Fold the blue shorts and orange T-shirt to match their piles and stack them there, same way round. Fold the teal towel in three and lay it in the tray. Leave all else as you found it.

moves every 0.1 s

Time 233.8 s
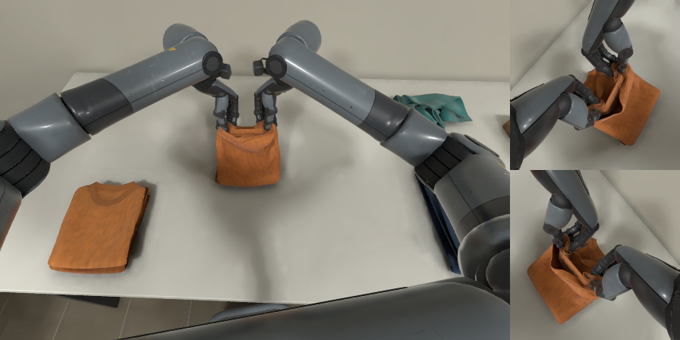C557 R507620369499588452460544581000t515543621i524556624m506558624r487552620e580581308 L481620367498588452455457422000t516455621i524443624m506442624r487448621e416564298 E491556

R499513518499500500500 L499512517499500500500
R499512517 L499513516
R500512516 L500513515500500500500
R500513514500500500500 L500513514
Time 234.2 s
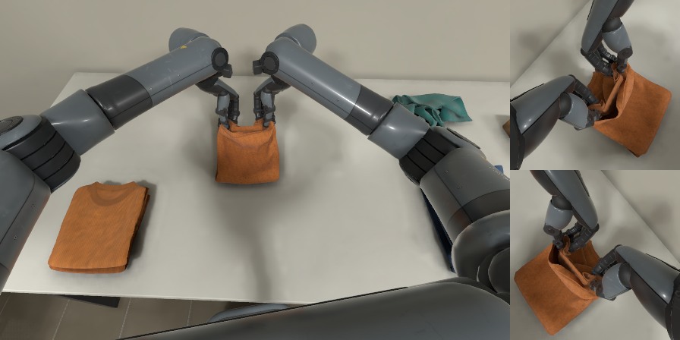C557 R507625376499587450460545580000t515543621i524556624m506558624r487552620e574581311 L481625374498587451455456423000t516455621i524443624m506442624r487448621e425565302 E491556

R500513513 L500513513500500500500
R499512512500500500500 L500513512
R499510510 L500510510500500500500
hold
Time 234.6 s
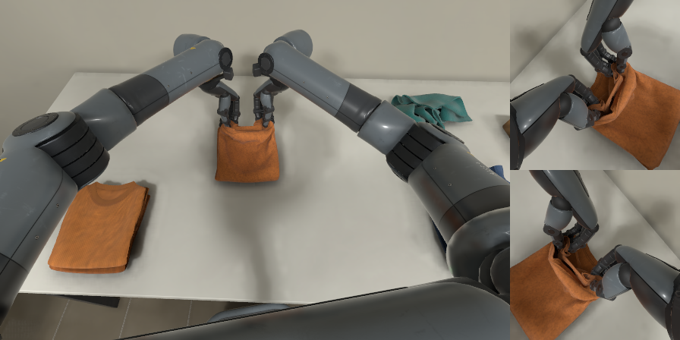C557 R507631382499586450460546580000t515543621i524556624m506558624r487552620e569580313 L481631380498587450454455423000t516455621i524443624m506442624r487448621e435566303 E491556

hold
hold
hold
hold
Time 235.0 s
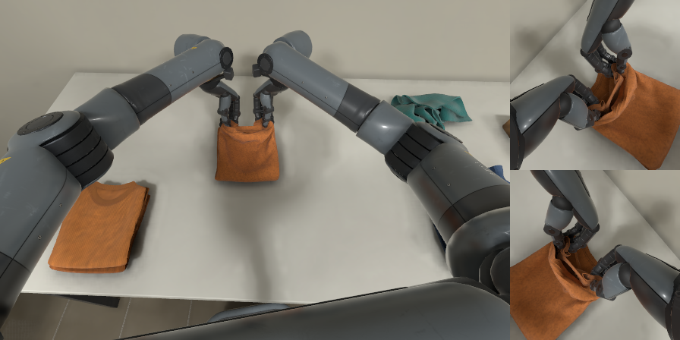C557 R507631382499587450460545580000t515543621i524556624m506558624r487552620e569580313 L481631380498587451454455423000t516455621i524443624m506442624r487448621e435566304 E491556

hold
hold
R500500500
hold
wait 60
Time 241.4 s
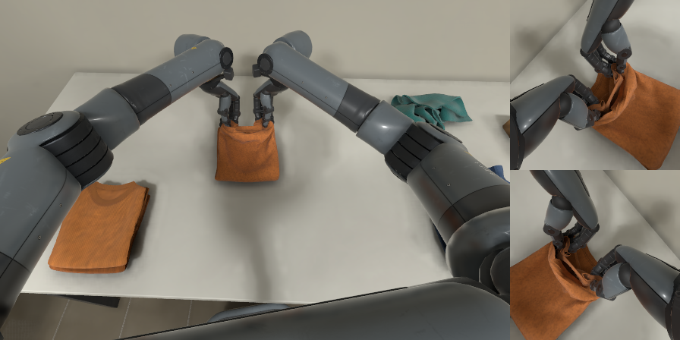C557 R507631382499587450460545580000t515543621i524556624m506558624r487552620e569580313 L481631380498587451455455423000t516455621i524443624m506442624r487448621e435566303 E491556

R500502501498500500500 L500503501
R500505503497500500500 L499505503501499500500
R500507505497500500500 L499506504
R500507505497501500500 L499507505501500500500
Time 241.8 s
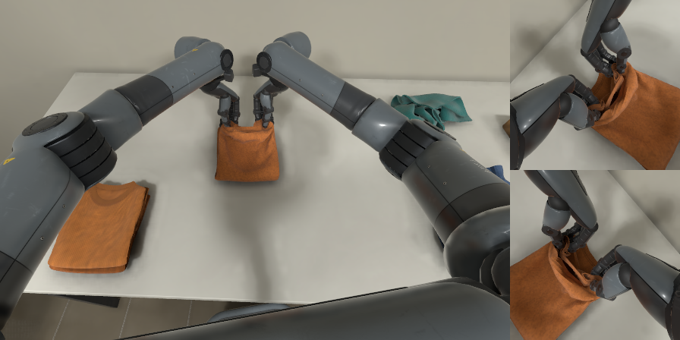C557 R507633383499585448460548578000t515543621i524556624m506558624r487552620e566580314 L481633381498587451455456422000t516455621i524443624m506442624r487448621e437566304 E491556

R500507505497501500500 L500507505502500500500
R500507504497500500500 L500506504
R500506504497500500500 L499506504502500500500
R499505504 L500505503
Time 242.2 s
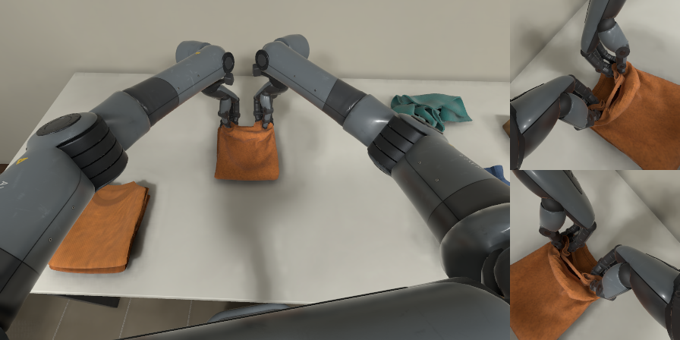C557 R507636385498582443461552576000t515543621i524556624m506558624r487552620e561578315 L481636383498589453455458421000t516455621i524443624m506442624r487448621e440566304 E491556

R500503502499500500500 L500504502
L500501501
R500500500
hold
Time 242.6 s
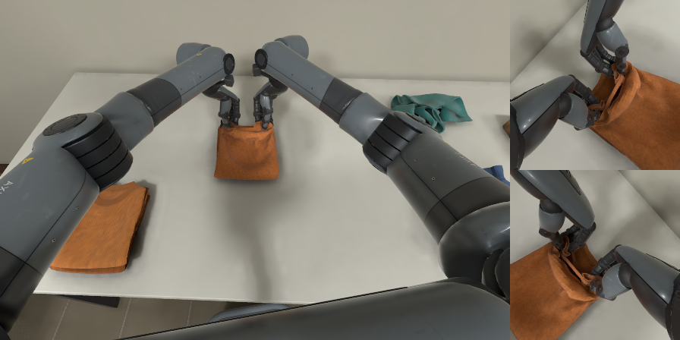C557 R507637386498581442461553575000t515543621i524556624m506558624r487552620e559578316 L481637384498589454455458421000t516455621i524443624m506442624r487448621e442567304 E491556

hold
R500499500t506525487 Lt505476488i499517493
R500499500501500500500t504516493i499488495m500493497r500502501 L500499500501500500500t503486494i499511496m500506498r500498500
R500499500502500500500t503500500i500498499m500499499r499506501 Lt502501500i500503499m500501499r499494500
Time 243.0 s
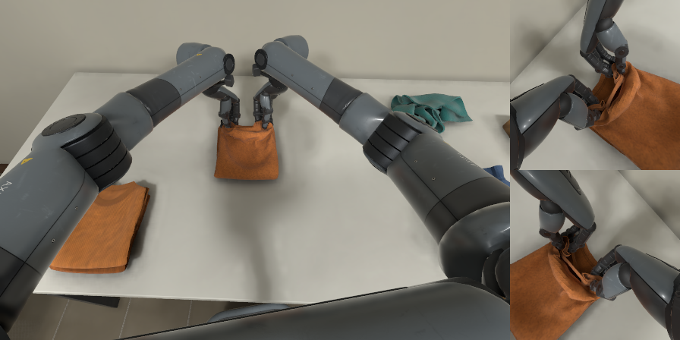C557 R507637386498582443461552576000t515543621i524556624m506558624r487552621e559578316 L481637384498589454455459421000t516455621i524443624m506442624r487447621e441567304 E491556

R500499500t502491502i500503500m500502500r499508500 L500499500501500500500t501510502i500497500m500498500r499493500
R500499500501500500500t502488502i501506500m500504500r499508500 L500498500502500500500t501514503i501494500m500496500r499492500
R500499500502500500500t501489502i500505501r500504500 Li500495501m500497501r500496500
R499499500t500493501i500505501m500505500r500505500 L500499500501500500500t500508501i500495500m500496500r500495500
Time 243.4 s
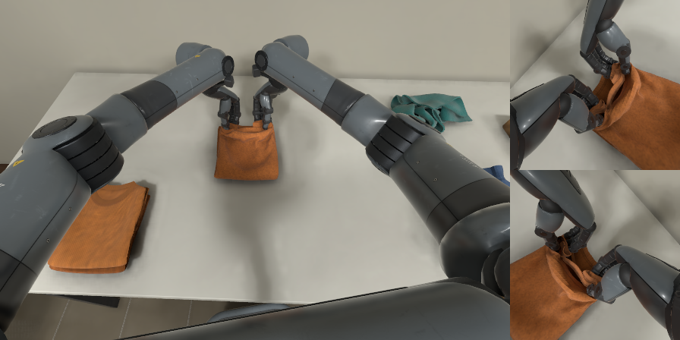C557 R507636386498583445461550577012t517532623i525561624m506561624r486561621e561578315 L481636384498590456455460420013t517468624i525438624m506439624r486439621e438567303 E491556

R500499500501500500500m500503500 Lt500503500i500498500m500497500
R500499500t500499500 L500499500r500498500
hold
hold
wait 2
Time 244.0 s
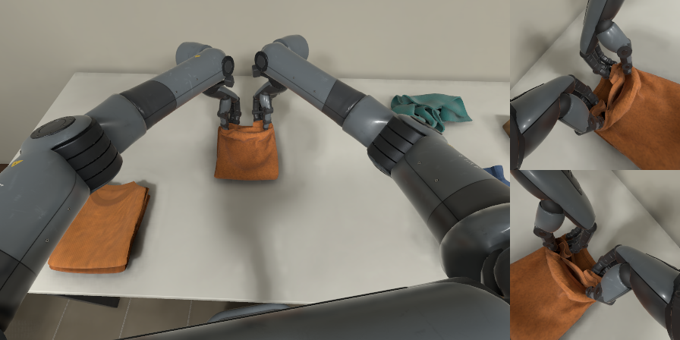C557 R507636386498584446461549578018t517530624i525564625m506564624r486565621e561578315 L481636384498590457455461420018t517471624i525436624m506436624r486436621e438567303 E491556

R500499503503500500500t500499500i500501500m500501500r500501500 L500499503503500500500t500501500i500499500m500499500r500499500
R500499506507500500500t500497500i500503500m500503500r500502500 L500499506506500500500t500503500i500497500m500497500r500497500
R500500506508500500500 L499500507507500500500
R500500506508500500500r500502500 L499501507507499500500i500497500m500498500r500498500e491499500
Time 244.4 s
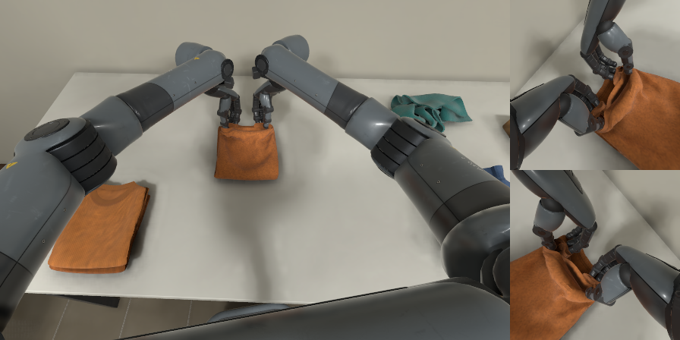C557 R507636388498588452461543581023t517527624i525566625m506567624r486566621e563579314 L481636386498593463455466417023t517473624i525434624m506434624r486433621e435568303 E491556

R500499507509500500500t500498500i500502500m500502500r500502500 L499500508507499499500t500502500m500498500r500498500e491499500
R500499507510500500500t500498500i500502500r500502500 L500499508507500499500t500502500i500498500m500498500r500498500
R500500507510500500500 L499500508507500500500
R499500507510500500500t500498500i500501500m500501500r500502500 L500500508508500500500i500499500m500499500r500499500
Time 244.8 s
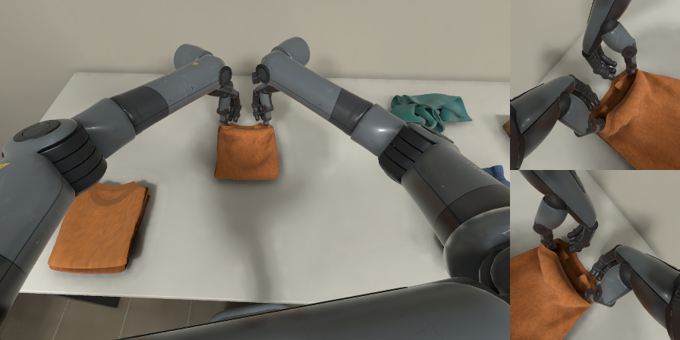C557 R507636392498593464461533586026t517526624i525568625m506568624r486568621e567581312 L481636390499596472455475414026t517475624i525432624m506432625r485431621e432568302 E491556

R500500507510500500500t500499500i500501500r500501500 L500500507508500500500t500501500
R500500507510500500500t500499500i500501500m500501500r500501500 L499500507508500500500t500501500i500499500m500499500r500499500
R500500507511500500500t500499500m500501500 L499501508508500499500t500501500
R499499508511500499500e507502497 L499501508509500499500
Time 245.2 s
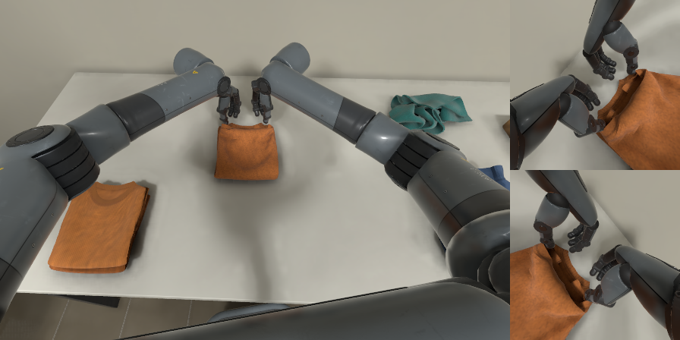C557 R506636396499598481461517590029t517524624i526569625m506569624r485570621e570584310 L480636394500599485455487412029t517476623i526431625m506430625r485430621e429570301 E491556

R499499508510500499500 L500498509508500500500
R500496509509500500500 L499496509507500500500
R500493508509500500500 L500493508507500500500
R500490507508500500500 L500490507507499500500
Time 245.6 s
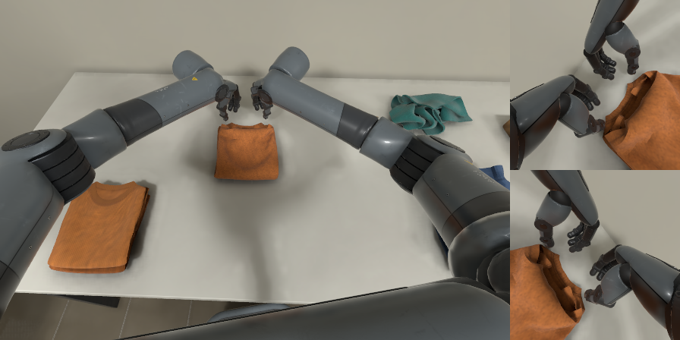C557 R506634400500600496461504592029t517524624i526570625m506570624r485570621e572584309 L480634399500600497455497411029t517476623i526430625m506430625r485430621e427571300 E491556

R500490503506500500500 L499489503505500500500
R500490500504500500500 L498490500503500500500
R501491498503500500500 L498490498502500500500
R502490497503500500500 L499491497502500500500
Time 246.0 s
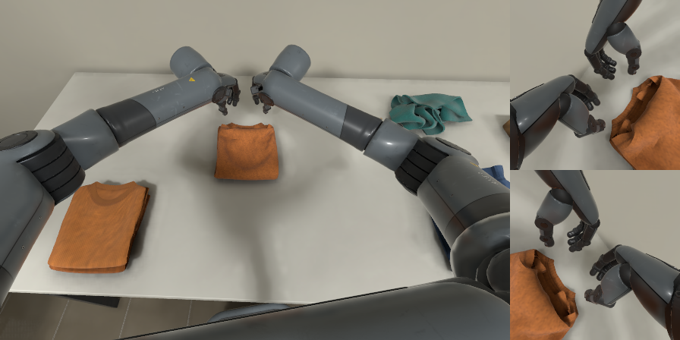C557 R506630401500600503461497592029t517524624i526570625m506570624r485570621e575584308 L480630399500600503455502411029t517476623i526430625m506430625r485430621e423570299 E491556

R502490495503500500500 L498491496502500500500
R502490494503500500500 L499490494502500499500
R503491493502500500500 L498490493502500500500
R503491491502500500500 L498491491502500500500
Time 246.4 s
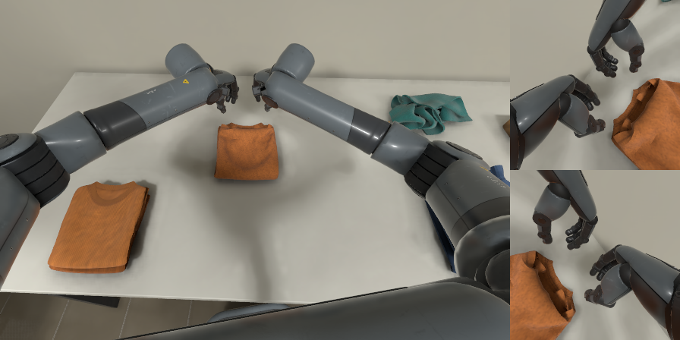C557 R508626399500600507461494592029t517524624i526570625m506570624r485570621e578585307 L479626397500600506455505411029t517476623i526430625m506430625r485430621e418570298 E491556

R503491490502500500500 L498491490
R503493490502500500500 L498492490501500500500
R501496493 L499495493
hold
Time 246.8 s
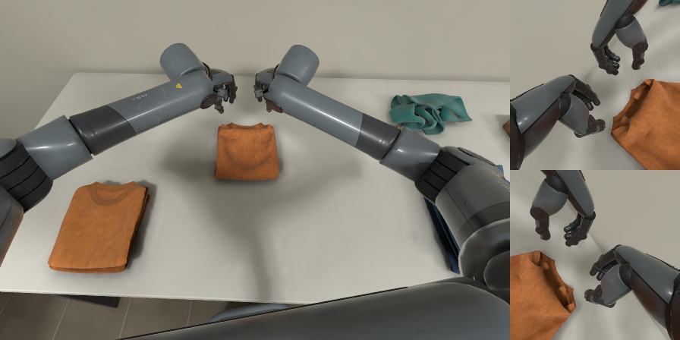C557 R508623395500599510461491591029t517524624i526570625m506570624r485570621e582586304 L478622394500600508455507411029t517476623i526430625m506430625r485430621e413570295 E491556

hold
hold
R498500497499495500500t500498500i500502500m500502500r500502500 L494499499
R496499493499490500500t500497500i500503500r500503500 L487497497e490494497
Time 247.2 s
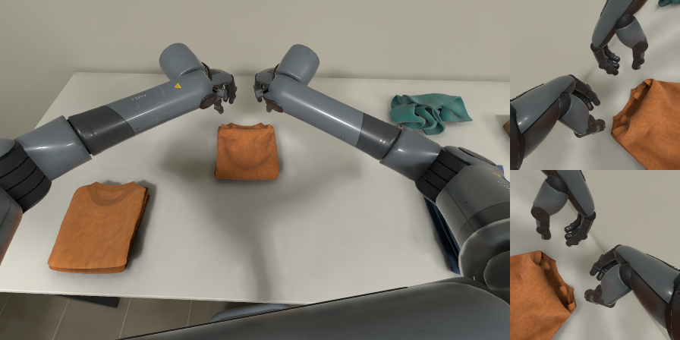C557 R508623395500600509460491591029t517524624i526570625m506570624r485570621e582585304 L478623393500600508455507411029t517476623i526430625m506430625r485430621e412570295 E491556

R494499492500488500500t500496500i500504500m500504500r500504500 L484496496499500500500
R494500491499487499500t500498500i500502500m500502500r500502500 L484496496
R495500491499487499500t500496500i500504500m500504500r500504500 L484497496498500500500
R495499492499487500500t500498500i500502500m500502500r500502500 L484497497
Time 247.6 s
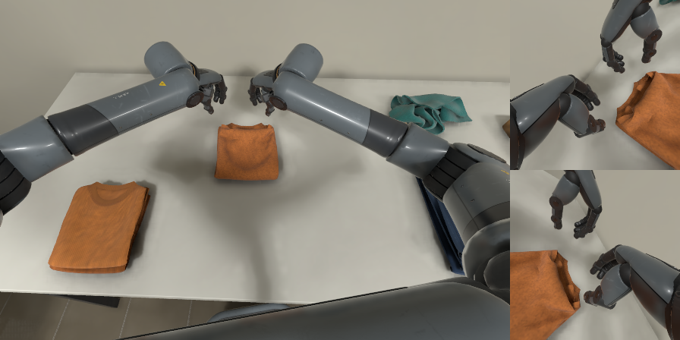C557 R506623391499600508441493581038t517520624i526574625m506574624r485574621e585583304 L470621392500600506455506411029t517476623i526430625m506430625r485430621e407568293 E491556

R494500492499486500500t500495500i500504500m500505500r500504500 L484496497
R494499491499486500500t500498500i500502500m500502500r500502500 L484496496499500500500
R494500491499486500500t500495500i500505500m500505500r500505500 L484497495
R495500491498485500500t500498500i500502500m500502500r500502500 L483497496498500500500
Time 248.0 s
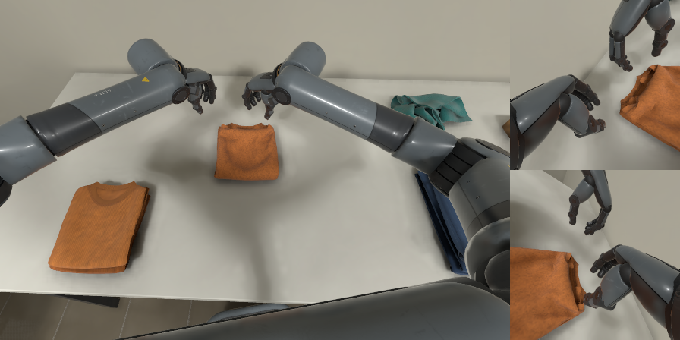C557 R503623387498600507425494566046t517516624i526578625m506578625r485578621e586581305 L463620390500600505455505411029t517476623i526430625m506430625r485430621e402566290 E491556

R495500491498484500500t500494500i500505500m500505500r500505500 L484497496
R495499492499484500500t500498500i500502500m500501500r500502500 L484496496499500500500
R495500492499484500500t500494500i501506500m500505500r499506500 L484497495499501500500
R495500492499484500500t500498500i500502500m500502500r500502500 L484498495498501500500
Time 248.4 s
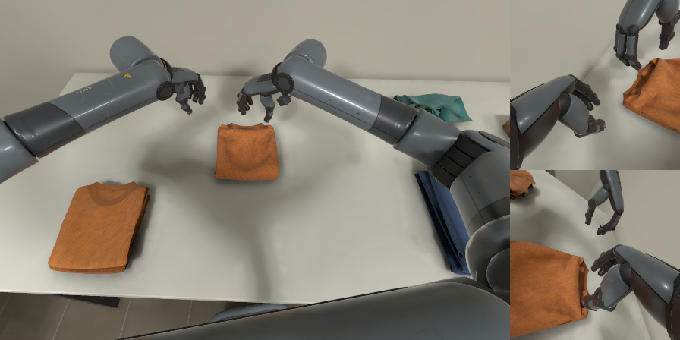C557 R501623383497600504411495546055t516511624i527583625m506582625r484583621e585578307 L456618388501600503455503411029t517476623i526430625m506430625r485430621e398565287 E491556

R495499492499484499500t500494500i501506500m500506500r499506500 L484499496
R496499492498484499500t500498500i500502500m500502500r500502500 L486499496499500500500
R496500492498483500500t500494500i501506500m500506500r499506500 L486499496499500500500
R496500492499483500500t500497500i500502500m500503500r500502500 L487499495499500500500
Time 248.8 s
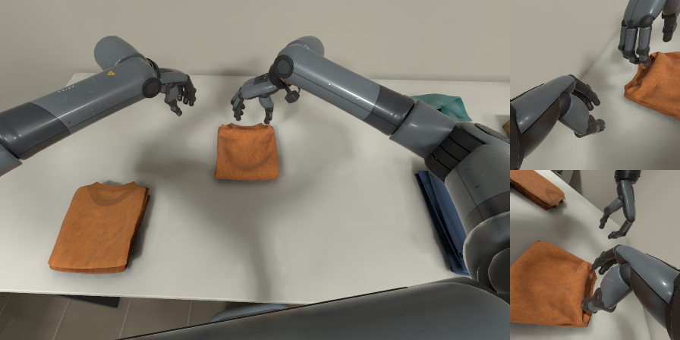C557 R499623380497600501403497523065t516506624i527588625m506587625r484588621e583577309 L449618386500600501454501411029t517476623i526430625m506430625r485430621e395564285 E491556

R496500492500484500500t500494500i500505500m500506500r500505500e493496506 L487499495
R497500493500484500500t501497500i500502500m500503500r500502500e493495506 L488500494e492495494
R497500492500483500500t501495500i500505500m500505500r500505500 L488500494
R496501492500483500500m500503500 L489500495
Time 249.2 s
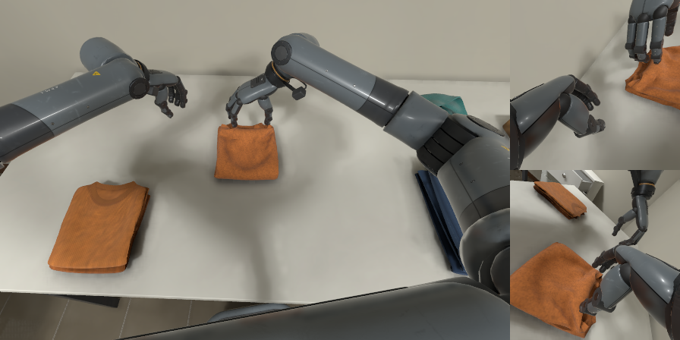C557 R497623376497600500400497497075t517501624i528592625m506593625r483593621e579575312 L444618384500600501454501411029t517476623i526430625m506430625r485430621e391562282 E491556

R496501492500484499500t500495500i500504500m500504500r500505500 L490500494
R497501493500484499500i500503500m500503500 L490500494
R497501493500484500500t500497500i500503500m500504500r500503500 L490499495
R497502493500484500500t500497500i500503500m500503500r500503500 L491499495
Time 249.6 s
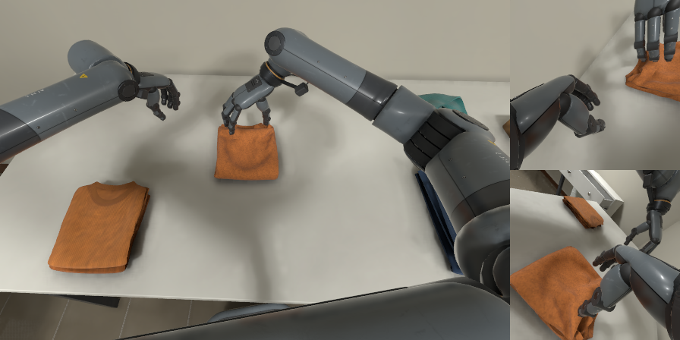C557 R496623373497600500403497475084t517496624i528597625m506597625r483597621e574574314 L440618382500600500454501411029t517476623i526430625m506430625r485430621e389561279 E491556

R498502494500485500500t500497500i500503500m500503500r500503500 L491500495
R498502495500485500500t500497500i500503500m500503500r500503500 L491500496
R498503496500485499500t500498500i500502500m500503500r500503500 L492500497
R498503496500486499500t500498500i500502500m500503500r500503500 L492500498
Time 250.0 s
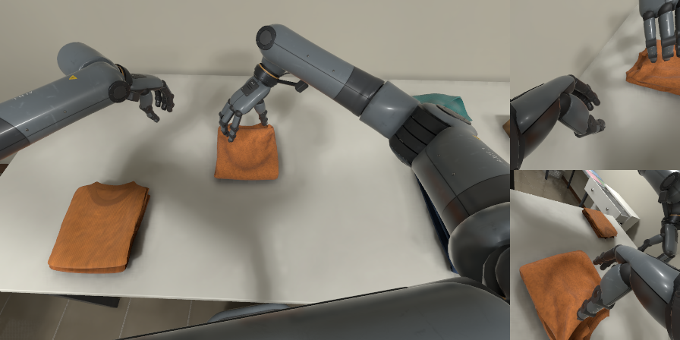C557 R495625371498600499413497450093t517492623i529602625m506601625r483601621e568573316 L435618380500600500454500411029t517476623i526430625m506430625r485430621e387561276 E491556

R499503497500486500500t500498499i500502499m500503500r500503500 L491500498
R500504498500487500500t500497499i500503499m500503500r500503500 L492499498t500502500i500498500m500498500r500498500
R500506499500489500500 L492499499
R500510499500492499500t500499500i500503499m500501500r500500499 L492500500t500503500i500498500m500498500r500498500
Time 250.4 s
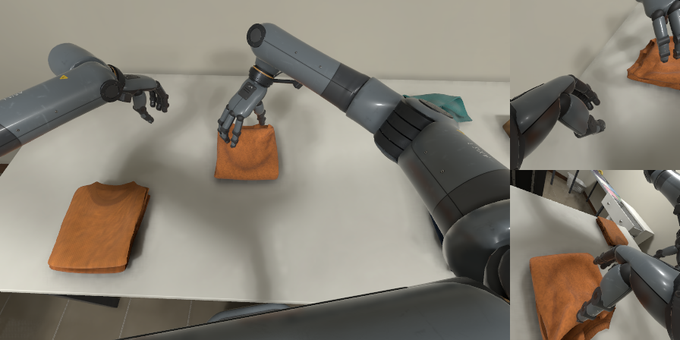C557 R494627370498600499425497434096t516489622i529603624m506605625r482605621e562572318 L432618379501600500454501411032t517477623i526429625m506429625r485429621e385560275 E491556

R499519500500496499500t500498500i500503499m500502500r500502500 L492500500t500504500i500496500m500496500r500496500
R500526500r500502500 L492500500
R500519500
L499500500
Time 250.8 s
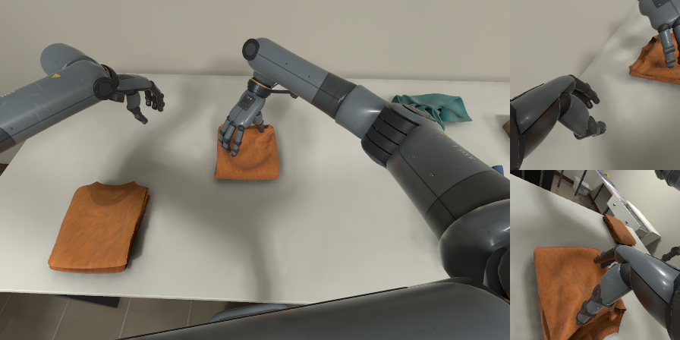C557 R494635370499600498427498432096t516487622i529606624m506607625r482607621e558575317 L429618379501600500454500411039t516481623i526425625m506425625r485425621e385560274 E491556

hold
R501499499
hold
hold
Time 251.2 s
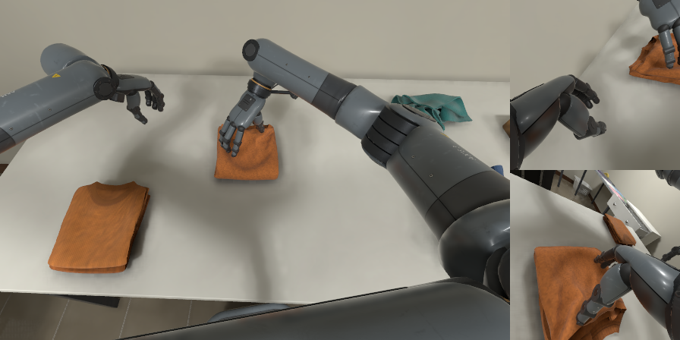C557 R494635370499600499427498432096t516487622i529606623m506607625r482607621e558575317 L429618380500600500454500411039t516481623i526425625m506425625r485425621e385560274 E491556

hold
R500501500
R500503500
R499504500
R500504500
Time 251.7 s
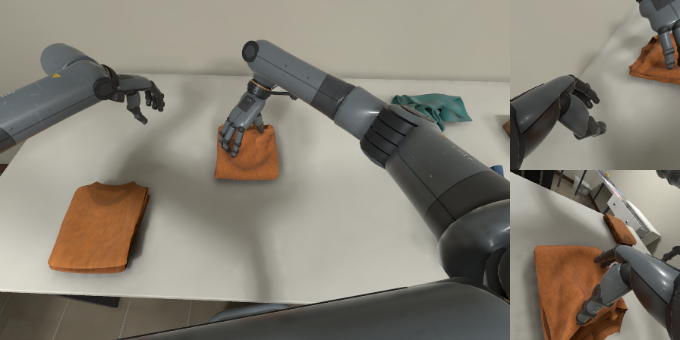C557 R494636370499600499427498432096t516487622i529606623m506607625r482607621e557575317 L429618380500600500454500411039t516481623i526425625m506425625r485425621e385560274 E491556

R500504500
R500505500
R500505500
R500505500
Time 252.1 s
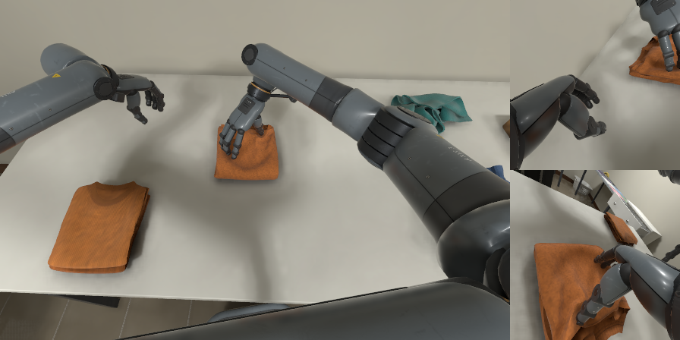C557 R494638370499600499427498432096t516487622i529606623m506607625r482607621e556575317 L429618379500600500454500411039t516481623i526425625m506425625r485425621e385560274 E491556

R500505500
R500505499
R500505499
R500505500
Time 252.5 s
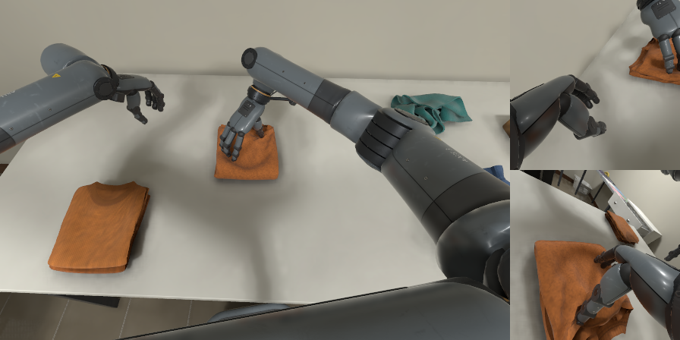C557 R494640369499600499427498432096t516487622i529606623m506607625r482607621e556576317 L429618379500600500454500411039t516481623i526425625m506425625r485425621e385560274 E491556

R500505500
R500504500
R501504500
R501504500t501500500
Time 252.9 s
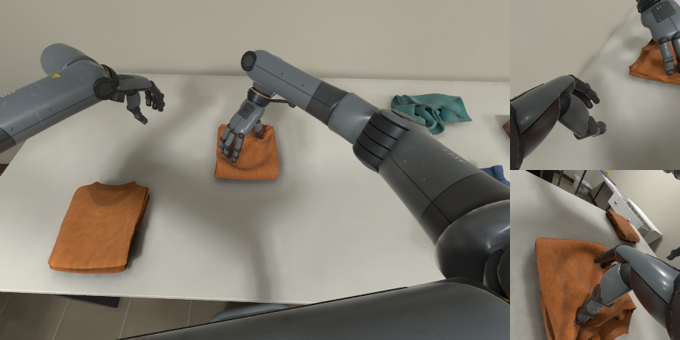C557 R494643370499600499427498432096t516487622i529606623m506607625r482607621e555577317 L429618380500600500454500411039t516481623i526425625m506425625r485425621e385560274 E491556

R500503500
R500499500
hold
Rt500501500
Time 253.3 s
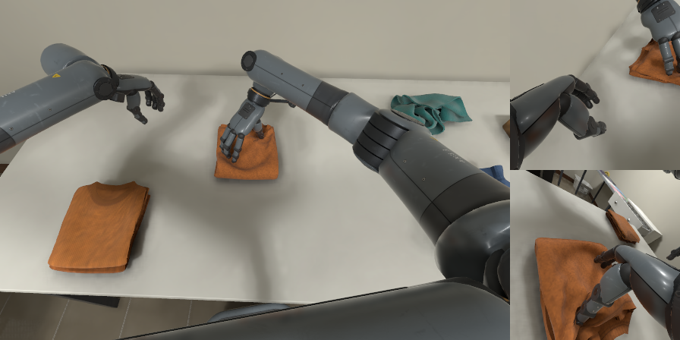C557 R494642370498600499427498432096t517487621i529606623m506607625r482607621e555577317 L429618380500600500454500411039t516481623i526425625m506425625r485425621e385560274 E491556

R500501500
hold
hold
Rt500499499
R500501500499500501500t500497498
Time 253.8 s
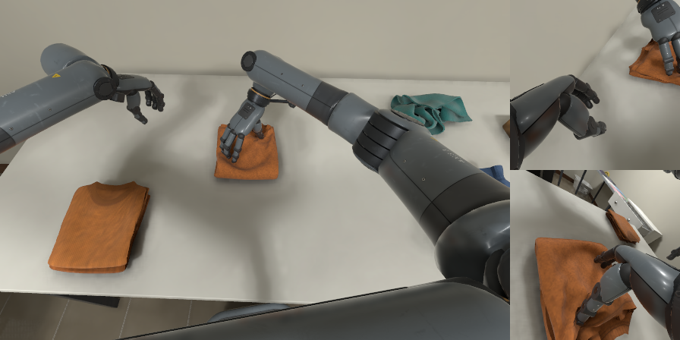C557 R494642370499600499427498432096t517487621i529606623m506607625r482607621e555577317 L429618380500600500454500411039t516481623i526425625m506425625r485425621e385560274 E491556

Rt500495498
R500501500t500497499
hold
R500502500500502500500
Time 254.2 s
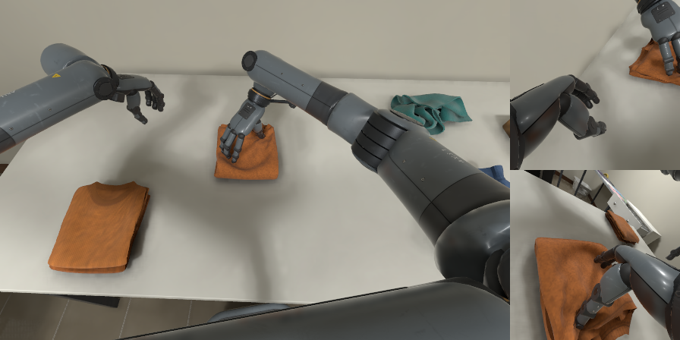C557 R494643370497600498427497432096t517483619i529606623m506607625r482607621e554577317 L429618380500600500454500411039t516481623i526425625m506425625r485425621e385560274 E491556

R500502500500503500500
R500501500500505500500
R500500501500507499500
R501501501500509499500
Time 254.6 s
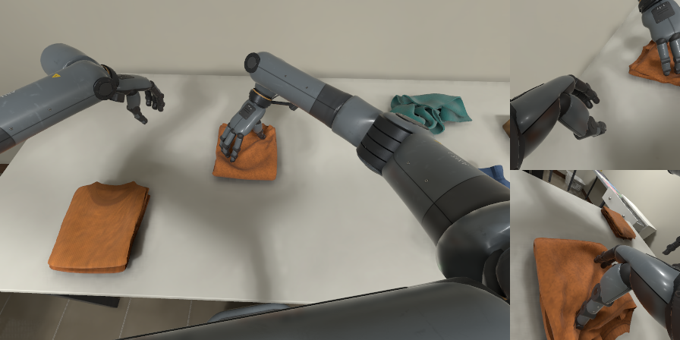C557 R494643370498600498422497437096t517483619i529606623m506607625r482607621e557578316 L429618380500600500454500411039t516481623i526425625m506425625r485425621e385560274 E491556

R501502500500510500500
R500501500501511500500
R500501500501512500500m500499500
R500502500500513500500
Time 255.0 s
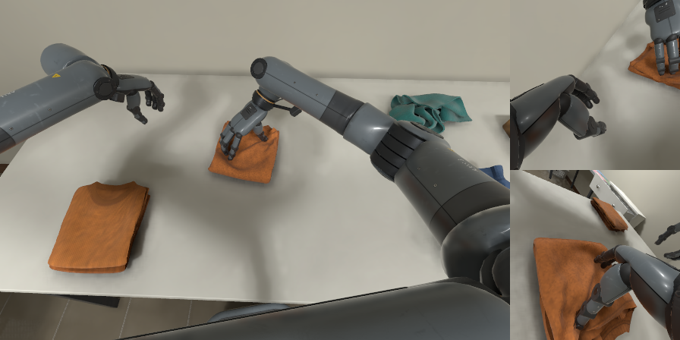C557 R494643370497600499412497453096t517483619i529606623m506607624r482607621e563580314 L429618380500600500454500411039t516481623i526425625m506425625r485425621e385560274 E491556

R500502500500514500500
R501501500500514500500
R501502500500514500500
R501502500500514500500
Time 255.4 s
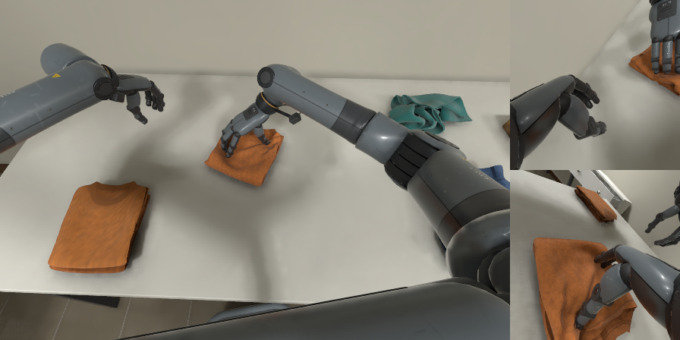C557 R494643370497600499404497472096t516483619i529606623m506607624r482607621e570583311 L429618380501600500454500411039t516481623i526425625m506425625r485425621e385560274 E491556

R500501500500514500500
R500502500500515499500
R500502500500514499500
R501502500500513500500
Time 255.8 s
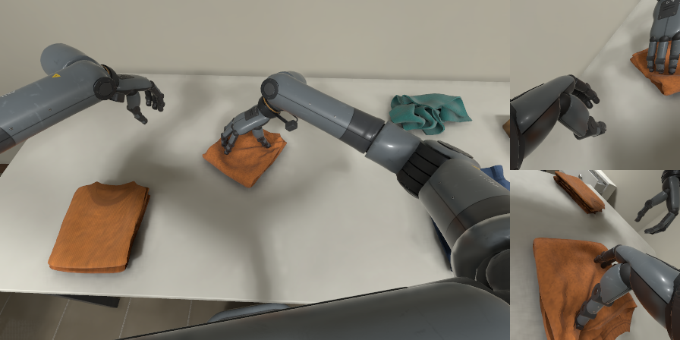C557 R494643370497600500400497492096t516483619i529606623m506607624r482607621e575585308 L429618380501600500454500411039t516481623i526425625m506425625r485425621e385560274 E491556

R501502500500512500500i500499500
R500502500500511500500
R500502500500510500500t500501500
R501502500500508499500
